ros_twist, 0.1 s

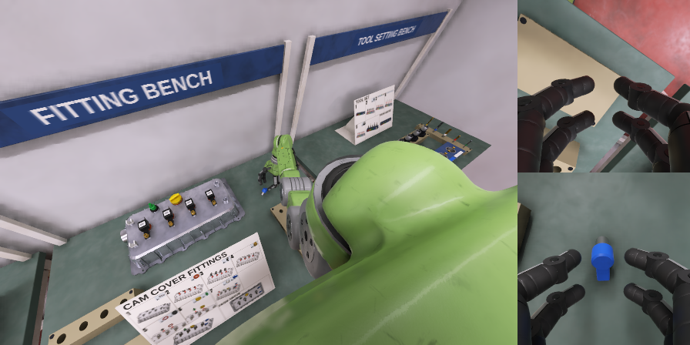R 483 -410 36, -7 40 -91, 98 18 0, 38, tips 19 -27 147, 18 26 147, -18 27 147, -18 -27 147. L 152 490 167, 0 0 -100, -41 91 0, 16, tips 18 16 147, 18 -16 147, -18 -16 147, -18 17 147. Base. Head -38 52. Camera 92 -47 814, 49 -38 -78, -61 -79 0

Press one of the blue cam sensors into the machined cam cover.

right_twist: {linear: {x: -0.008, y: 0.008, z: -0.051}, angular: {x: 0.00, y: 0.00, z: 0.00}}
right_gripper: {position: 0.038}
right_thumb: {thumb_x: 0.000, thumb_y: 0.000, thumb_z: 0.000}
right_index: {index_x: 0.000, index_y: 0.000, index_z: 0.000}
right_middle: {middle_x: 0.000, middle_y: 0.000, middle_z: 0.000}
right_ring: {ring_x: 0.000, ring_y: 0.000, ring_z: 0.000}
left_twist: {linear: {x: 0.000, y: 0.000, z: 0.000}, angular: {x: 0.00, y: 0.00, z: 0.00}}
left_gripper: {position: 0.017}
left_thumb: {thumb_x: 0.000, thumb_y: 0.000, thumb_z: 0.000}
left_index: {index_x: 0.000, index_y: 0.000, index_z: 0.000}
left_middle: {middle_x: 0.000, middle_y: 0.000, middle_z: 0.000}
left_ring: {ring_x: 0.000, ring_y: 0.000, ring_z: 0.000}
cmd_vel: {linear: {x: 0.000, y: 0.000}, angular: {z: 0.00}}
head: {pan: 0.00, tilt: 0.00}
